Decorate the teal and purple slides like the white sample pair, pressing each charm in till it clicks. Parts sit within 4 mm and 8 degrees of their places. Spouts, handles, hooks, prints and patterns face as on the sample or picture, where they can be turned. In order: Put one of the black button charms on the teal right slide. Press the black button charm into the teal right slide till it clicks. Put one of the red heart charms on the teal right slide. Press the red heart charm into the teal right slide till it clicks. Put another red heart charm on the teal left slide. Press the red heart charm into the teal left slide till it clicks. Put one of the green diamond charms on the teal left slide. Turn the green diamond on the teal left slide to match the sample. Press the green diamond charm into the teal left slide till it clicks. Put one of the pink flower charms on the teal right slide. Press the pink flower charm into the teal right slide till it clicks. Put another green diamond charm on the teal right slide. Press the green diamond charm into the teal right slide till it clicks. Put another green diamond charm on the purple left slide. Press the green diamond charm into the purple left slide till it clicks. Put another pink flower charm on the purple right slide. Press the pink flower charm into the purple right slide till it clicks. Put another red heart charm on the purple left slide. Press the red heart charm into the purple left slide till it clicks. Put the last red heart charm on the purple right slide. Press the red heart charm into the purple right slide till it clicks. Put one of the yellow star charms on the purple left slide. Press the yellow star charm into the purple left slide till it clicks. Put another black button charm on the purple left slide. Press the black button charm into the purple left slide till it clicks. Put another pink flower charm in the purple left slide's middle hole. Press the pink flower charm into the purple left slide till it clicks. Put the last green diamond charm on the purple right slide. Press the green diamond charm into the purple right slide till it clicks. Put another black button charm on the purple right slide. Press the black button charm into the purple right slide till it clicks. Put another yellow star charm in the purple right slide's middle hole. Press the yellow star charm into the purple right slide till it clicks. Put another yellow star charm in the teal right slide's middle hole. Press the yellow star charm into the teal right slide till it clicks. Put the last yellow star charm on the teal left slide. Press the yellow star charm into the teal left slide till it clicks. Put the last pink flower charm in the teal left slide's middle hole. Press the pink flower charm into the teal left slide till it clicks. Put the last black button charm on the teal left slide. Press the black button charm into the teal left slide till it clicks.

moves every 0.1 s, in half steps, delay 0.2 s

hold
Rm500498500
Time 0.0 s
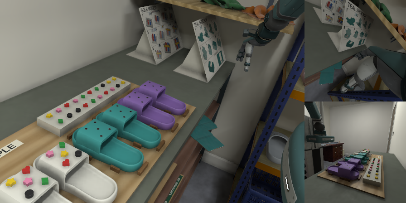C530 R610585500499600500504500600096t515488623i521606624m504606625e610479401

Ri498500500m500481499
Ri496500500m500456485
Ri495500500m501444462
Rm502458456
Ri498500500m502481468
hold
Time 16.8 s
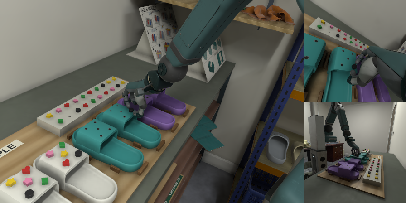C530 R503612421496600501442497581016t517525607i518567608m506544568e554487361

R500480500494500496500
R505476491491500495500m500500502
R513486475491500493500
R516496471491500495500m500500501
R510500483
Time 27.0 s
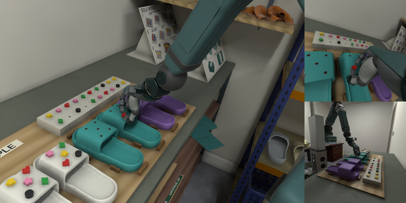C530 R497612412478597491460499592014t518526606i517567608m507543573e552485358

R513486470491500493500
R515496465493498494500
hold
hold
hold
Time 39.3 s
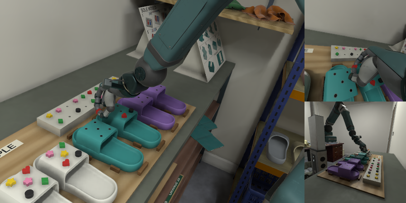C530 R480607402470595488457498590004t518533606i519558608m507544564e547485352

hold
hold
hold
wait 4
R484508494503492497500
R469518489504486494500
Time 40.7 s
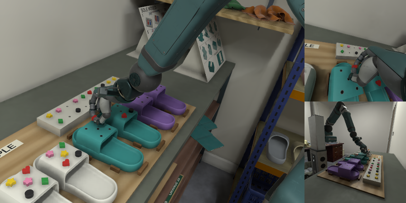C530 R477611400474596488451498587004t518533606i519558608m507544564e543488353

hold
hold
R500500500
hold
hold
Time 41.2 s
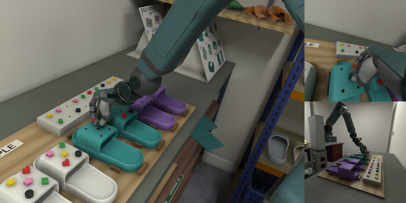C530 R477612400474596488451498587004t518533606i519558608m507544564e543489353

Ri500497499
Rt500501500i500499500
Rt500499500i500501500
Rt500496501i500503499
Rt500494501i500505499
Rt499492500i499509499m500499504
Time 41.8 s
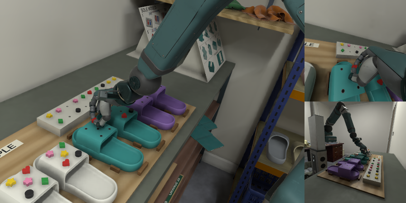C530 R477612400474596488451498587006t518532606i518560608m507544564e543489353

Rt499497500i499506500m500500506
Rm500500506
R500498500m500500506
R500486500497500497500
R501476497492500492500
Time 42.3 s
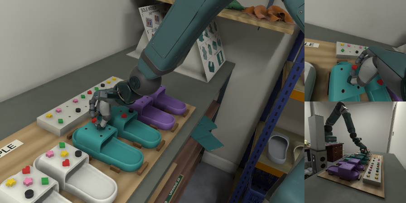C530 R477612400474596488451498587015t517526607i517567608m507544571e543489353

R511480480492500491500
R518492466492498492500
R515498474496500495500
R506500489497500497500
hold
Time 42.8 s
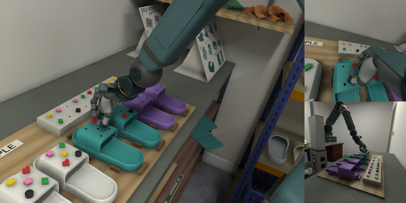C530 R480609395480596482451506587014t517526607i517567608m507544574e546484350

Rm500500501
hold
hold
R501506502
R500516500499500498500
R500534500494500492500
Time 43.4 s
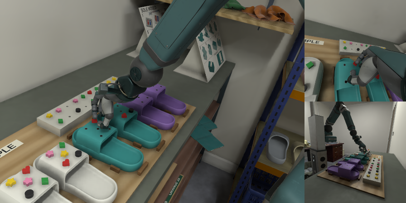C530 R480609395480596481451507587014t517526607i517567608m507543574e545485350

R500546500489500485500
R503546497489500485500
R505534491492500492500
R507504486501500502500i497508510
R503476486507502510500i496509511
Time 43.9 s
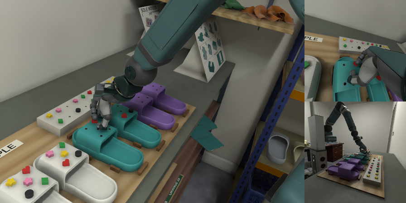C530 R479612397485596478451512586011t517526607i519561600m507543574e544487352

R481470497506502513500i497508509
R455476513502504510500i499504503
R432492523500504509500i500498498
R419502529500502509500i501497497
R413514531500502511500i501497497
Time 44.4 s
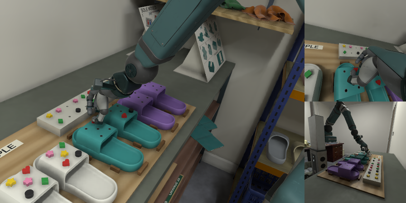C530 R472607398476595482452504588016t517526607i516570611m507544574e543487351

R418524531500504511500
R433538527500504511500
R450546520500504511500
R471544513500504511500
R487536506502506510500
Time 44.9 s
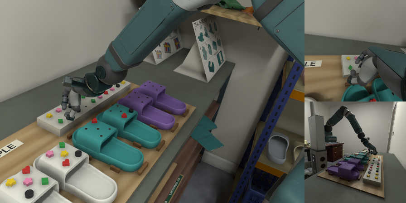C530 R452614405468593483454501589014t517526607i517567608m507544574e533501355

R496522502501504508500
hold
hold
hold
hold
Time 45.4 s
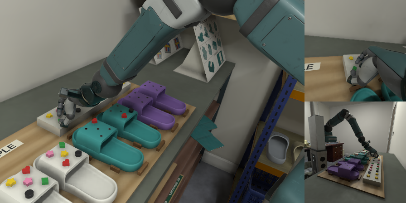C530 R450619406463591484457498590014t517526607i517567608m507544574e531506356

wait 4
R501514502t501504500i501495500
R500526504
R499522503i500495500
Rt500503500i500495500
R500504500i500495500
Rt499498501i501495500
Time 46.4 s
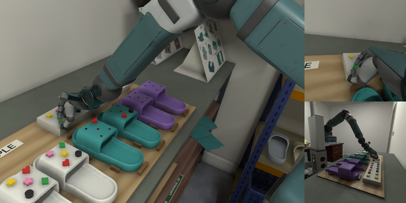C530 R450622406462591484457498590008t518530606i518562608m507543574e530508357

R499502503t499497500i501495500
Rt499501499i500498499m500500499
Rt500504499i500498498m500500497
hold
Rt500504499i500497498m500500497
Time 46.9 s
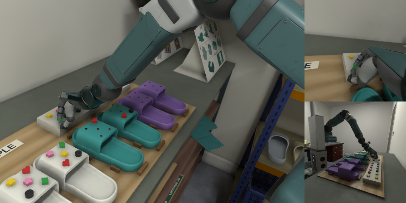C530 R450622407463591484457498590006t518529606i519557608m507544574e531508357

Rm500500497
Ri501496498m500500497
Rm500500497
R500492500m500500497
R500482500t499500500i500497499m500500497
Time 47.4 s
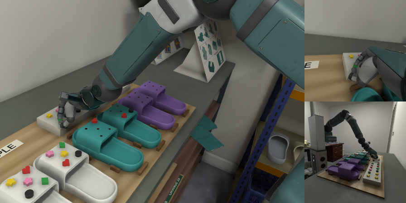C530 R450622407463591484457498590002t518533606i519557608m507544569e531508357

R506466498m500500499
R515454495501498497500
R537444490501500497500m500500501
R561442485501502497500
R582454478501504497500
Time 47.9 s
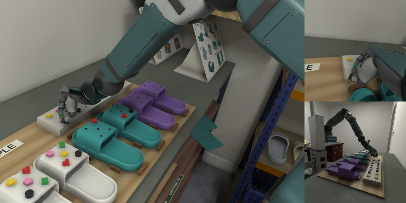C530 R453615406463592484456498590003t517533606i518557608m507544567e534500355

R594470475501504497500
R597486473500504496500
R597496473500506496500t501501499i501496498
R592502475501506497500t501502499m500500499
R582506478501506497500i501495498
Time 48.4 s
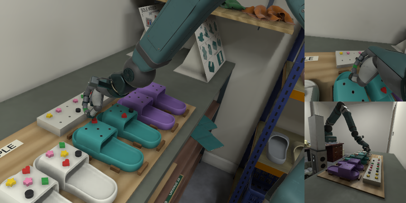C530 R475606400465593487459498591003t517533606i518557608m507544567e546484351

R563506484t500502499m500501498
R544506490500502496500i500496498
R524504494t499500500m499500500
Ri500497498m500500502
Ri501497498
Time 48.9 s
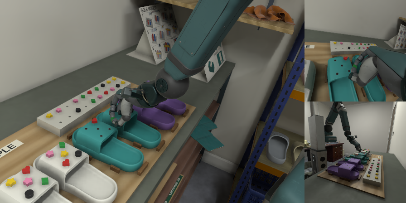C530 R492607396466593489463498593003t518533606i518557608m507545565e551480350

Rm500500502
hold
hold
hold
hold
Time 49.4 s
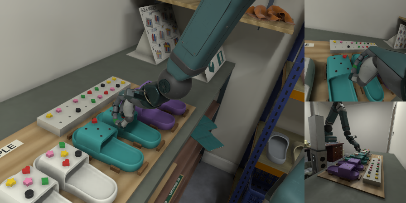C530 R492607396467594488463498593003t518533606i519557608m506544568e551480350

hold
R496502500502494495500
R492504497504486489500
R489504496506484489500
R489504496506482489500
R490504498506482489500
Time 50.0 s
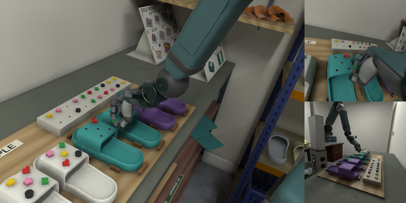C530 R491608395473596489456498590003t518533606i519557608m506544568e551481350

R492504497506482489500
R489504496507484491500
R491504495507484491500
R491504495507482491500
R492504497507484491500
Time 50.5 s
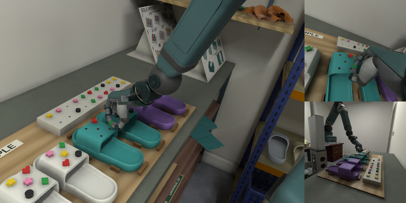C530 R489609394484598491442498582003t518533606i519557608m506544568e549481350

R493508499504490494500
R497512499
R499512498
R500510500
R500506500
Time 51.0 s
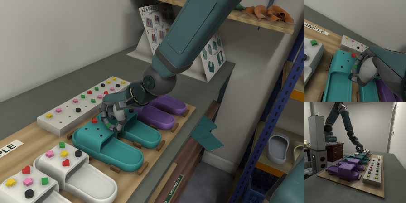C530 R488611394489599493436498577003t518533606i519557608m506544568e547483350

hold
hold
hold
hold
R500500500505492496500
R500500500508486492500
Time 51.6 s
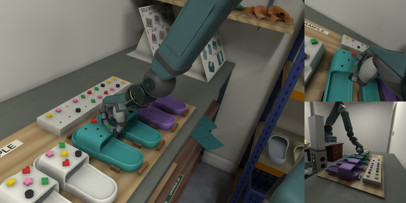C530 R488612394489599493436498577003t517533606i519557608m506544568e547484351

R500500500509482490500t501501499i500497499
R500500500509482490500
R500500500509482492500
R499500498509482492500
R499500498509482492500
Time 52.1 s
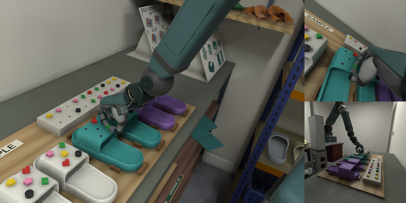C530 R489612395497600500425498567003t518533606i519557608m506544568e547483350

R499500498510482493500
R500500500510482493500
R500500500510482493500
R500500500510482493500
R500500500510482493500
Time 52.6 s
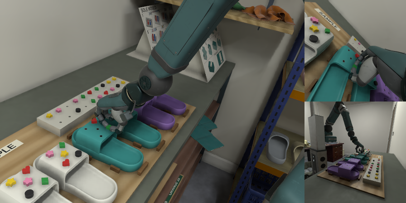C530 R489612395504599510416498554003t519533606i518557608m506544568e546483350

R500500500512482493500
R498500501513482494500
R499500498513484494500
R499500498513484494500
R500500500513482494500
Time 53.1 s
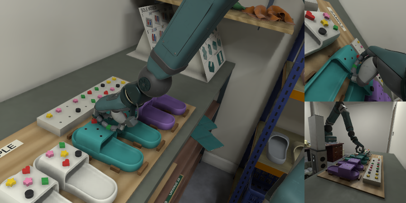C530 R489612395507598521408498539003t519533606i518557608m506544568e546483349

R500500500515482495500
R499500498515482495500
R499500498515484495500
R499500498515484495500
R500500500516484497500
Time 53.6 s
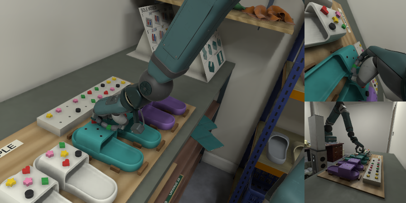C530 R488612395507594535403498524003t519533606i518557608m506544568e545483349

R500500500518482497500
R500500500518484497500
R500500500511490500500
R500500500504496500500
hold
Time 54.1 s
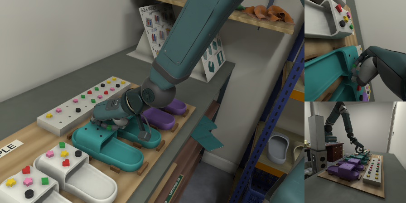C530 R488612396503588548401498510003t519533606i518557608m506544568e545484348

hold
Rt499501499i500498499
Rt500501500i500499500
Rt500499500i500501500
Rt500496501i499503500
Rt500494501i499505499
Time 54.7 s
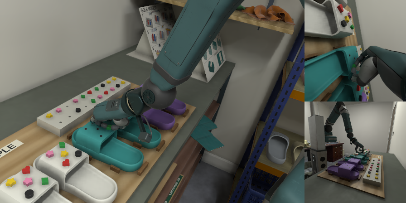C530 R488612396503587548401498510003t518533607i518557608m506544568e545484348

Rt499492501i499510500m500500502
Rt499495501i499508500
Rt499497499m500499505
R500498500t499501499i500501500
R500486500498498494500t500502499m500500504
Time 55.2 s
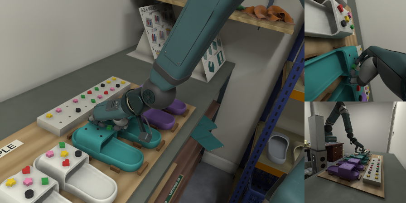C530 R488612396503587548401498510016t518525608i517567608m506544570e545484348

R502478499496498491500
R521482498495500489500
R538494497495502489500
R532498497
hold
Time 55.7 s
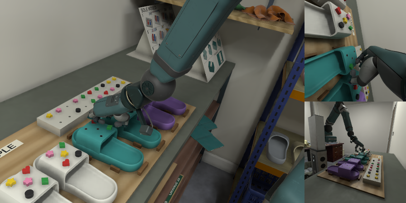C530 R491608395508588546401504509014t517526607i517567608m506544574e548480347

R503500501
hold
hold
hold
hold
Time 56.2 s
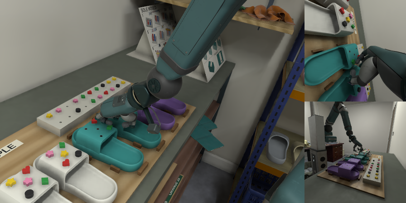C530 R494608395510589545401506510014t517526607i517567608m506544574e549480347

R481498502498508510500
R465498504495514518500
R471508504496510515500
R489518500
R499520498
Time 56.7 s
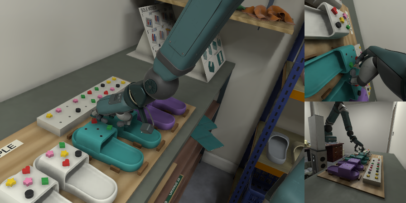C530 R489609396505590543401498516014t517526607i517567608m506544574e547482347

R500514500
R500508500
R500504500
hold
hold
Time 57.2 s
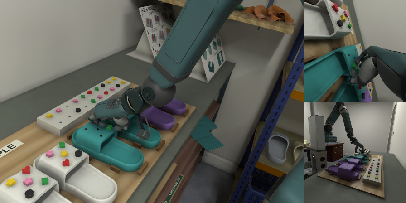C530 R489612396505590543401498516014t517526607i517567608m506544574e545484349

Rt500504500i500495500
hold
Rt500503500i501495500
Rt500498500i501495500
Ri501495500
Ri501495500
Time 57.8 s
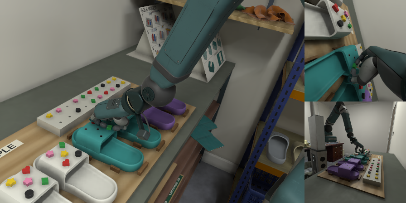C530 R489612396505590543401498516009t517529607i518562608m506544574e545484349

Ri500495500
Ri500495500
Ri500495500
Rt500501499i500499499
Rt500503499i500498498m500500499
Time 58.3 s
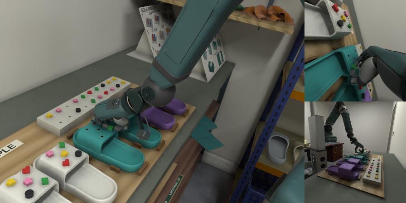C530 R489612396505590543401498516008t517526607i519555608m506544574e545484349

Rt500504499i500497498m500500497
Rt500504499
Ri501496498m500500497
Rt501503499m500500497
Rt500502499m500500497
